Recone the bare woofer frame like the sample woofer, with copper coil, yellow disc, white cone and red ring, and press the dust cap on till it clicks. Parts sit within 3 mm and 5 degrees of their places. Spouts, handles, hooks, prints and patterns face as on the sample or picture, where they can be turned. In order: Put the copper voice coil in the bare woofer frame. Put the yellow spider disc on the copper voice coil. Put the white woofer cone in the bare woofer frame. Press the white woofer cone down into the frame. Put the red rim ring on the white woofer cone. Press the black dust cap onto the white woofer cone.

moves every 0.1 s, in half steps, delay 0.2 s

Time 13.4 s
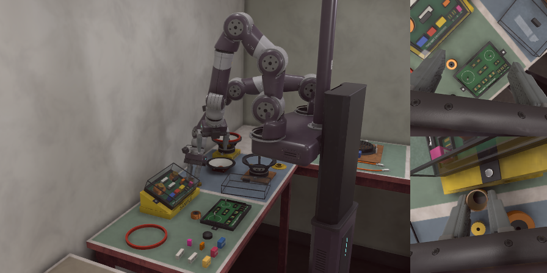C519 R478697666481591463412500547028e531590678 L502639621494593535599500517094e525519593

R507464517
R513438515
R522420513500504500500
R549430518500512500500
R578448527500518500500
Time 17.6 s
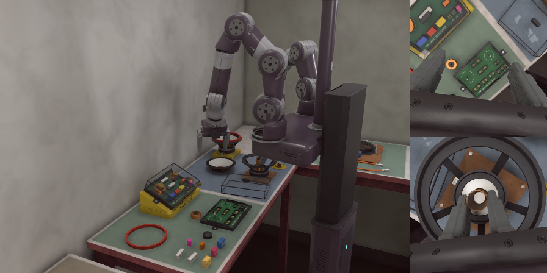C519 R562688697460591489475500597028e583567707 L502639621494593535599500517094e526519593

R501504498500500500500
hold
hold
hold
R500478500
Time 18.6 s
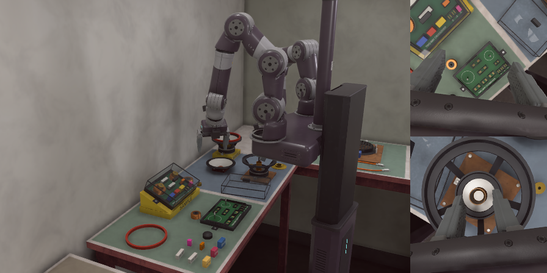C519 R562680698460591491477500597041e585560705 L502639621494593535599500517094e526519593

R548480552499536497500
R551492554499538497500
R552504557500538496500
R552516557500538496500
R552530557500538496500
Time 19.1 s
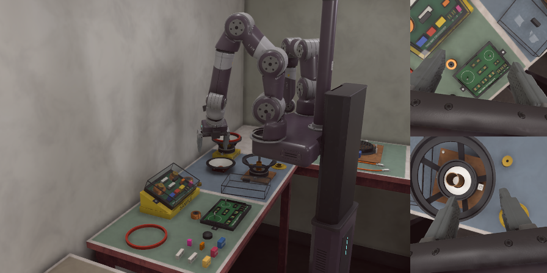C519 R573672710461592502507500600060e596550706 L502639621494593535599500517094e526519593

R555542556500536496500
R554552553500536496500
R548556548500532496500
R532556534500522496500
R518554518501512498500
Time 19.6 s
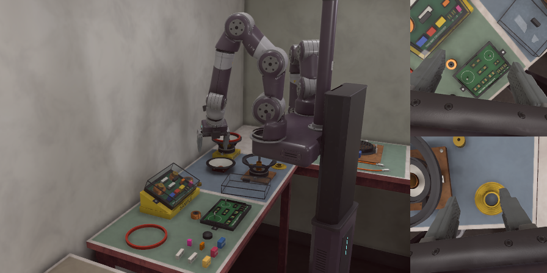C519 R587683725466593513539501592060e607558713 L502639621494593535599500517094e526519593

R508548506501506498500
R503538499
R501520498
hold
hold
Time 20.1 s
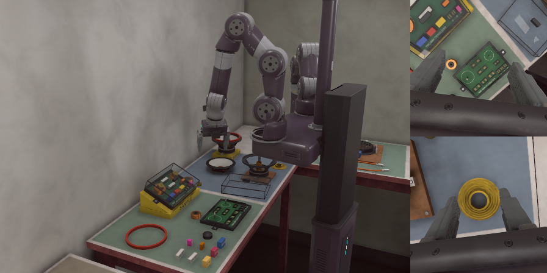C519 R590695729469594516546501589060e609571716 L502639621494593535599500517094e526519593

hold
R497512496
R496524496
R496528496
R497526496502500501491
R499524497
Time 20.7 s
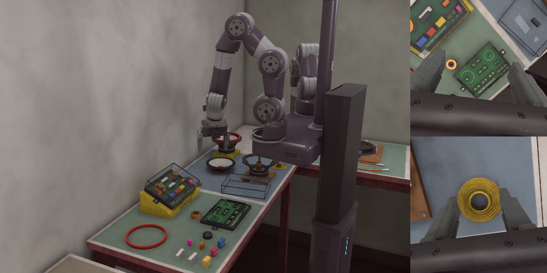C519 R590698728469594516546500589060e609575716 L502639621494593535599500517094e526519593

R501520498
hold
hold
R501498498
R501500498500500500481
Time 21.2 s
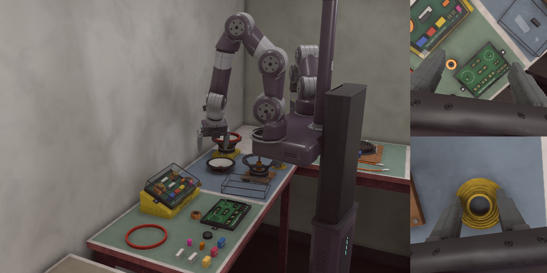C519 R589704728468593517546500589051e608581717 L502639621494593535599500517094e526519593

hold
hold
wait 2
R499498497500500500495
hold
hold
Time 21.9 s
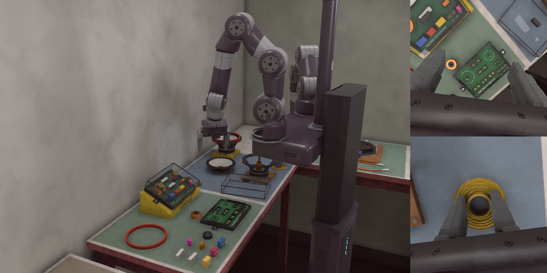C519 R590704728468593516546500589036e609581717 L502639621494593535599500517094e526519593

hold
R501478498
R500454500
R499426497
R496406494500498500500
R484398483501490503500
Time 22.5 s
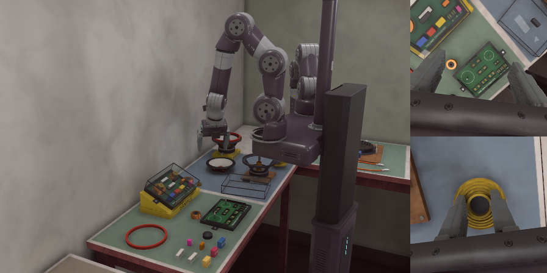C519 R590698728469593517546500589036e608577716 L502639621494593535599500517094e526519593

R470398470502480505500e489406481
R459406457502472510500e486416480
R451418451501466512500
R447436445501464512500
R446456442502464514500
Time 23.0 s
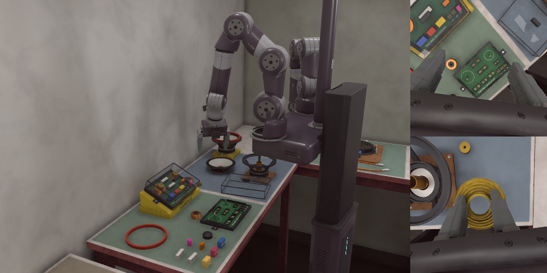C519 R583672721463592514533499595036e606552710 L502639621494593535599500517094e525519593

R448482443500462513500
R450504444498462513500
R451526445498464513500
R454542448500464513500
R458550450499466511500
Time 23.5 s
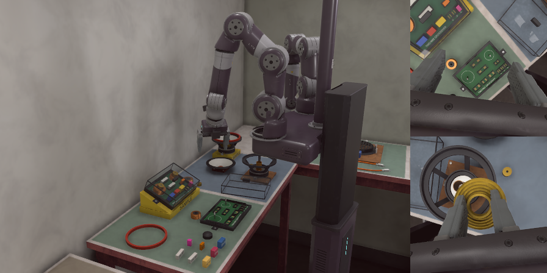C519 R569666707451587500500500600036e599546705 L502639621494593535599500517094e525519593

R464550455498472508500
R477544471499482506500
R490536484
R499520493
R502506496500498500500
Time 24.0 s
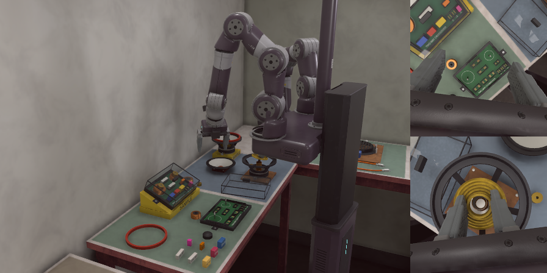C519 R560679697446583487476500597036e591561708 L502639621494593535599500517094e525519593

hold
hold
R500504500
R500510500
R501510498
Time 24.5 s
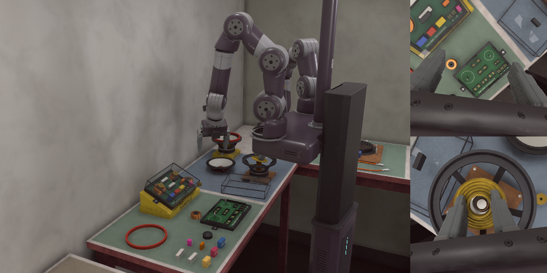C519 R560681697446583486475500597036e590564709 L502639621494593535599500517094e525519593

R501508498502500501500
R498504499
R496502498
R497502496
R499502497500500496500
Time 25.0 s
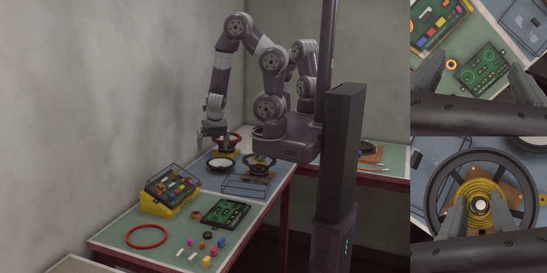C519 R559683697446583487475500597036e590566709 L502639621494593535599500517094e525519593

R499502497502500492500
R499502497504500488500
R499504497505500485500
R500504500504500482500
R500502500505500480500
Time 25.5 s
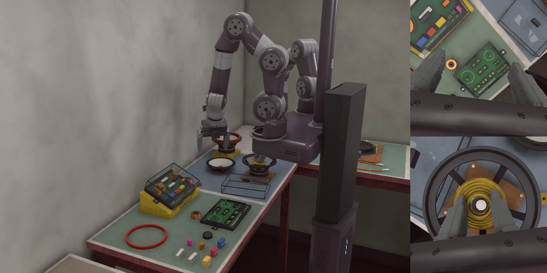C519 R559684697452587488475500597036e587565707 L502639621494593535599500517094e525519593

R500502500505500480500
R501500498504500487500
hold
hold
hold
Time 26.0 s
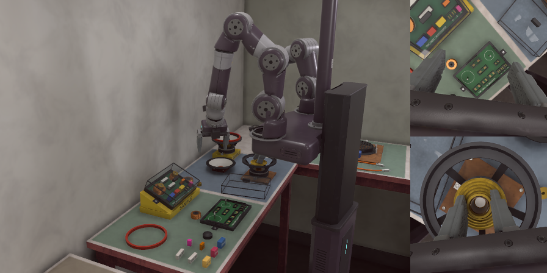C519 R559685697466594492475500597036e580562702 L502639621494593535599500517094e525519593

hold
R501508498
R501518498
R503522499
R503522499
R503520499
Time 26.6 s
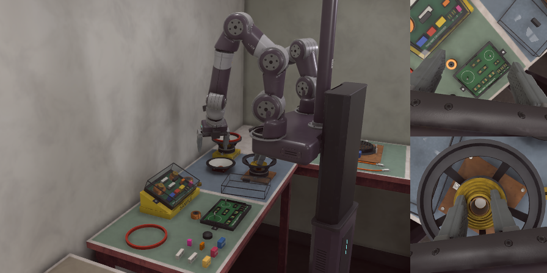C519 R559688697466593491475500597036e579564702 L502639621494593535599500517094e525519593

R501516498500500500513
R501510498
hold
hold
hold
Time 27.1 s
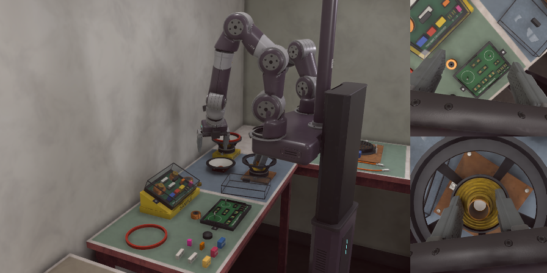C519 R559692697466593491475500597049e579569703 L502639621494593535599500517094e525519593

hold
R502484501 L502508519500506500500
R500466500 L500520540500512500500
R497452501 L499532564500520500500
R494444504 L500540582503526499500
R484444514 L500546596503530499500
R472452526500498500540 L501548598502532501500
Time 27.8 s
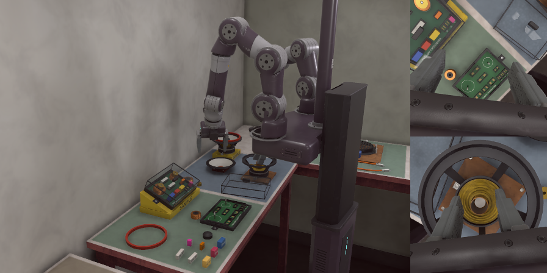C519 R559685697465593492475500597049e579563702 L502644631498593535600500506094e521523599

R457468537499496502540 L499550602502532501500
R448482546499496502524 L498548599502532501500
R441494551500496500500 L500548600503532499500
R439500552500494500500 L500548600504532500500
R440502553499494502500 L498548599504532502500
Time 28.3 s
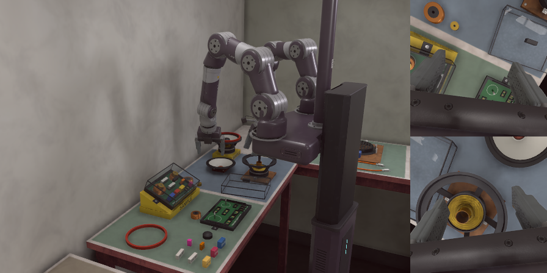C519 R548676706465593491473500596094e576553704 L502658657509593535597500477094e512537620

R447504554499496502500 L498548599502532501500
R461508557501496503500 L499548598503530499500
R474512558501494503500 L499548598503530499500
R487518549501494503500 L498548599504532502500
R497524538 L499548598504532502500
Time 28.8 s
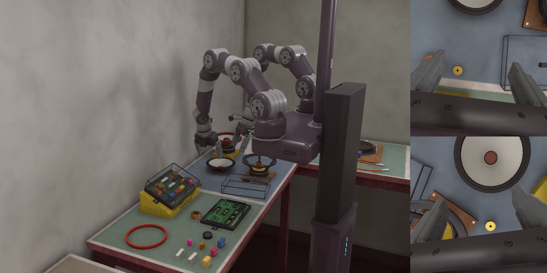C519 R535678721465593488468500595094e567557713 L501672684519593531587499450094e508553640

R500530522499498502500 L499548589503528499500
R500532509 L499546575503524499500
R499530502 L498542546502516501500
R501526498 L497536519
R502514496 L500520504504502502500
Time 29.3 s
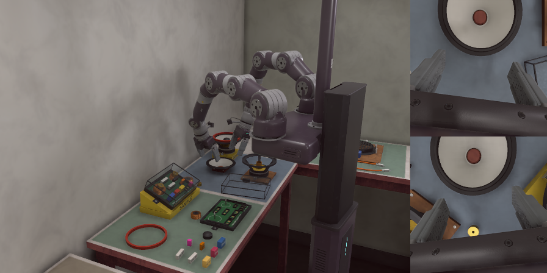C519 R534686729465593486466501594094e567565720 L501685707527593526571499430094e509577652

L501506498
hold
L499498497
hold
hold
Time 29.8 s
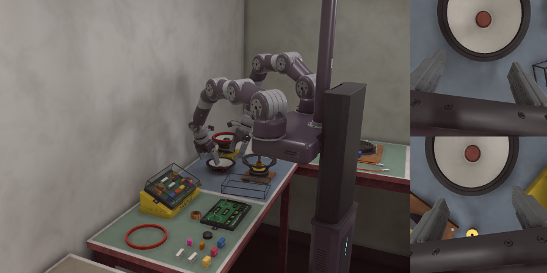C519 R534689729465593487466500594094e567569720 L501689709527593526570500428094e510584653

R500498496
L501496494
R500496496
hold
hold
hold
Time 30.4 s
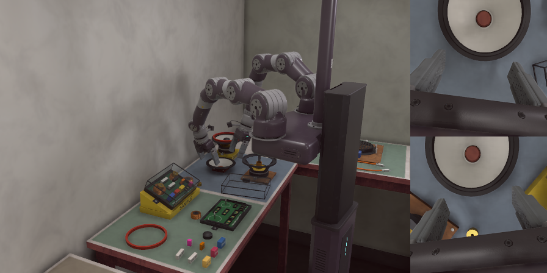C519 R534689729465593487466500594094e566569720 L501689708527593526570500428094e510584653

R500516496 L501516498
R498534495503498499500 L501534498
R496540494 L501540498
R496536496 L503538499
R496530494 L504532500
R496522496 L506522501
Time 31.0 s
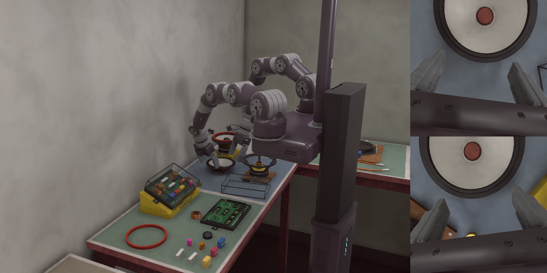C519 R533694729465593487465500594094e565574720 L501695709527593526570500428094e510590653

R494512495 L505510503
R494502495 L505502503500498500500
R494498495 L505498503
R494498495 L506498501
hold
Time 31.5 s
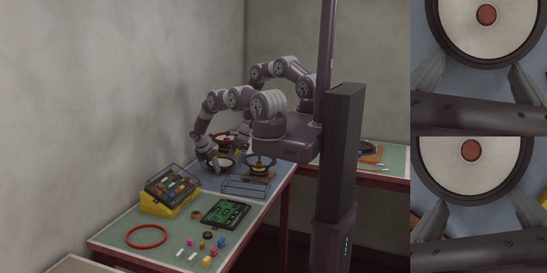C519 R531700728465593487465500594094e564580720 L502700710527593526570500429094e511597653

hold
R496484494 L504484500
R498468495 L504468500
R498448495 L504448500
R499430493 L505430498
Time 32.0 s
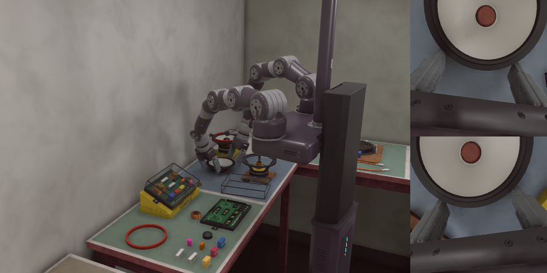C519 R531699728466593488465499594094e563579719 L503700710527593526570500429094e511595653

R503418490 L509418495
R512416486 L518414491
R535428475 L540428482
R555448465 L562448468
R570472457 L578470460
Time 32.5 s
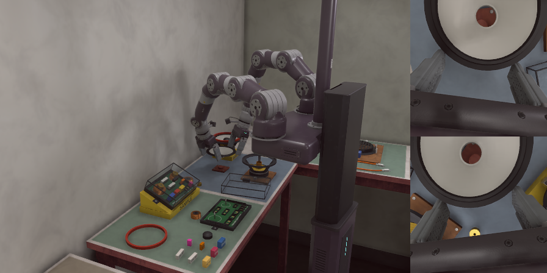C519 R532681727465593488465499594094e566562717 L504682709526593527570500429094e512576653

R578490454e541482498 L584488457e521472497
R579498452 L585496455e540470500
R579498452 L585498455e541470502
R579498452 L585498455
R579500452 L586498453
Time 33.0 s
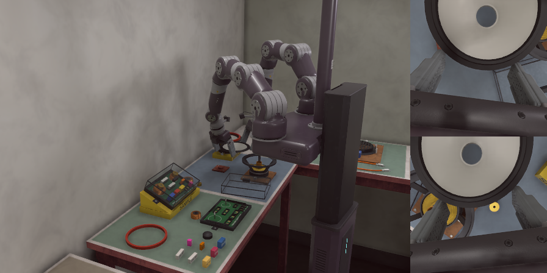C519 R550674718465593488465499594094e577553714 L522675700526593527571501429094e521561652

R582500451 L586498453
R577500453 L582500456
R561508463 L565508463
R540520473 L544518475
R519528485 L524526487
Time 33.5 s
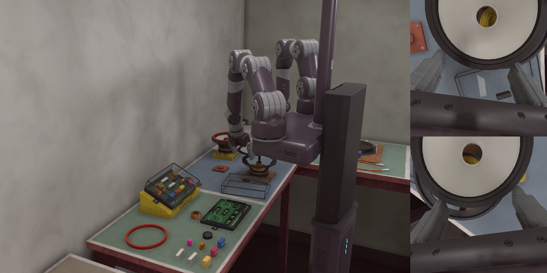C519 R571675706465593487465499594094e593552712 L543675689526593527571501429094e534556650

R505528494 L509528495
R500518496 L504518497
hold
hold
hold
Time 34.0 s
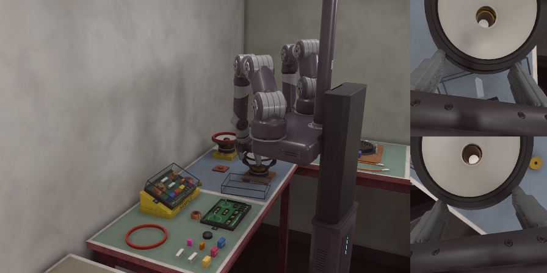C519 R577681703465593487465500594094e597558712 L549681686526593527571500429094e537561650

R500498496
hold
hold
R497502496 L499502497
R498504495 L499504497
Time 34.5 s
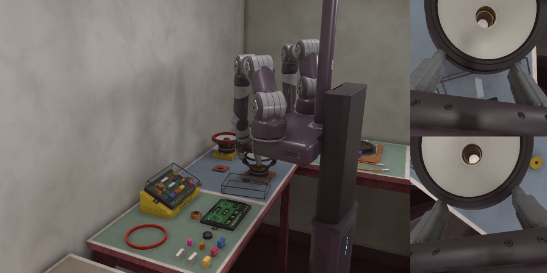C519 R577681703465593487465500594094e597558712 L549681685527593527570500429094e537561650

R498506495 L500506496
R500506496 L501506498
R500506496 L501506498
R500506496 L501506498
R504504497 L498502495
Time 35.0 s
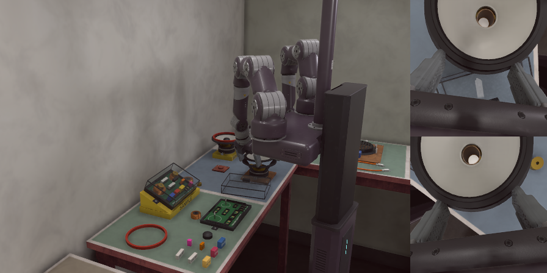C519 R577682703465593487465500594094e597559712 L549683685527593527570500429094e537562650

R505504498 L497504492
R506504501 L495502491
R506504501 L495502493
R506502501 L496500496
R506502501 L496500496
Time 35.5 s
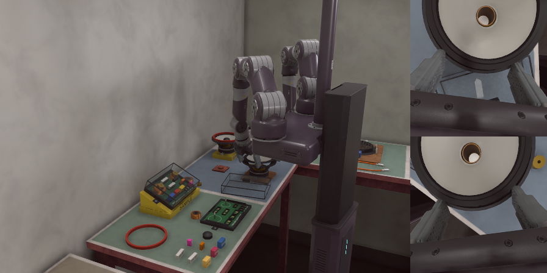C519 R577683703465593487465500594094e598560713 L548684684527592526570500429094e536563650

R508502502 L494500495
R508502502 L495500493
L496500494
R501498498
hold
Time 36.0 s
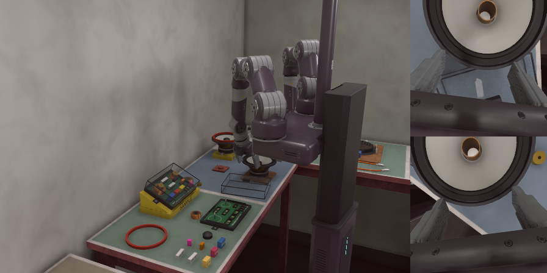C519 R579684704465593487465500594094e600561713 L547684684527593526570500429094e535563650

hold
hold
R499482497 L500478496
R504464497500502500500 L497458492
R515452501500510500500 L478450472500490500500
R529450505500520500500 L457452447500478500460
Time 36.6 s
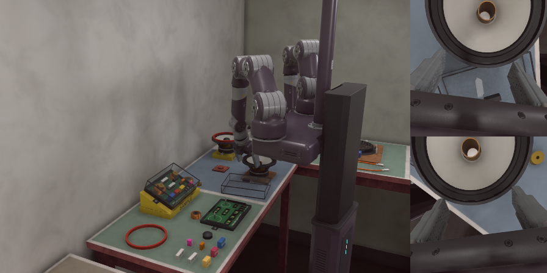C519 R579681704465593487465500594094e599559713 L547681684527593527570500429094e535562649

R540460509500528500500 L440464428500470500460
R545474509500532500500 L429480418500466500467
R546482511501534498500 L426488415501464498500
R547482514501534498500 L424490414500464500500
R545482513499530497500 L424494414500464500500
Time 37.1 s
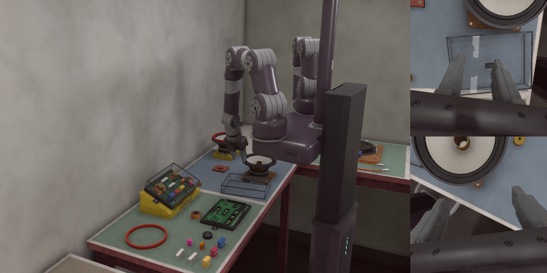C519 R588671706463593496487499599094e609549709 L533672668520592533585500447040e528551637

R540484509499526497500 L424498414500464500500
R530488508501520498500 L423502413500462500500e451500436
R519492503500514500500 L422508410499462502500e451504436
R509496500500508500500 L423512413499462502500
L423516413500462500500
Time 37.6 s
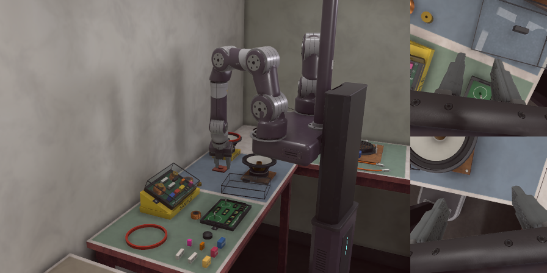C519 R598668710464593504511499599094e619545706 L512671646509592539598500478040e515549618

L423518413500462500500
L423520413499462502500
L424520414497462501500
L423520413499462502500
L423520411499462502500
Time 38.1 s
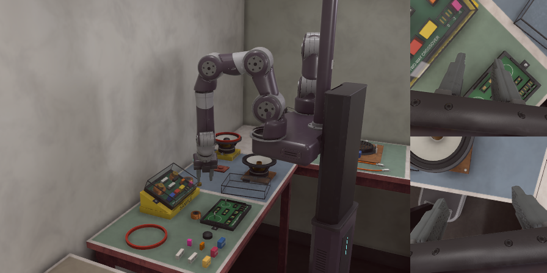C519 R599668710464593505513500599094e620545705 L492675624496591541599500512040e503553600

L423518411499464502500
L423518411499462502500
L423520411499462502500
L423520411499462502500
L423518411499462502500
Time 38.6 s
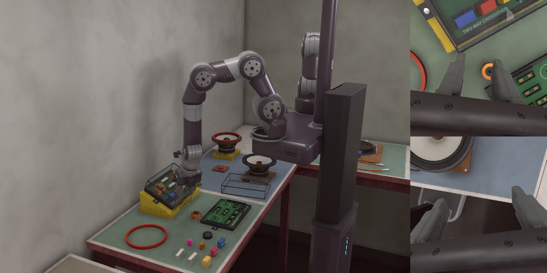C519 R599667709464593505513500599094e620545705 L471681602482591538590499544040e494559582

L423518411499462502500
L423518411499462502500
L425518412499462502500
L424518409499462502500
L424518409499462502500
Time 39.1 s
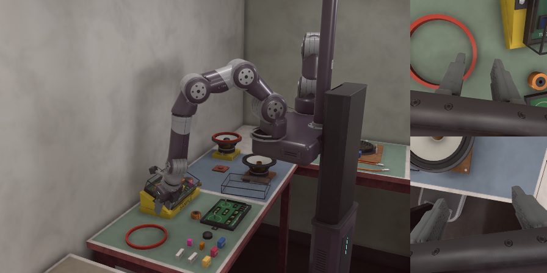C519 R599667709464593505513500599094e620545705 L451686579470591530570499571040e487566568

L425518412499462502500
L432518417499466502500
R502500501 L440520428499470502500
L461526452499480502500
L480530477499488502500
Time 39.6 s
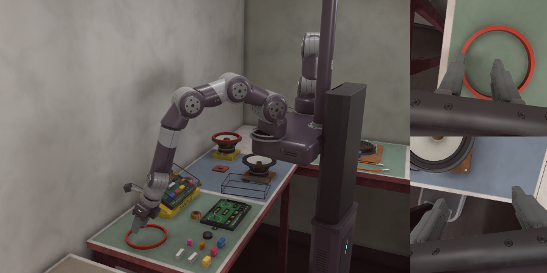C519 R599667709464593505513499599094e620545705 L432691557462590520544499590040e482575557

L495520493
hold
hold
hold
hold
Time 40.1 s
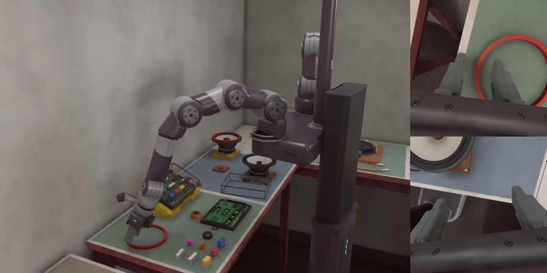C519 R599668709464593505513499599094e620545705 L428696553460590516537499593040e480582555

hold
R503500504 L504500502
hold
hold
hold
L506508501
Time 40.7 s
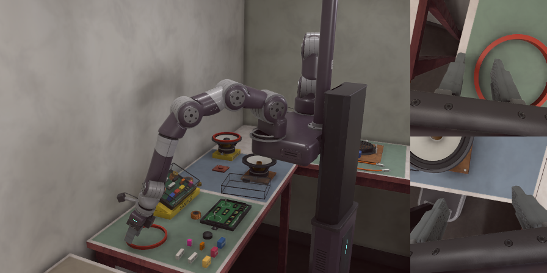C519 R599668710464593505513499599094e620545706 L428696553460590516537500593040e480582555

L512520499
L512526499499500502500
L509524500499500502483
L504522500
L503518499
hold
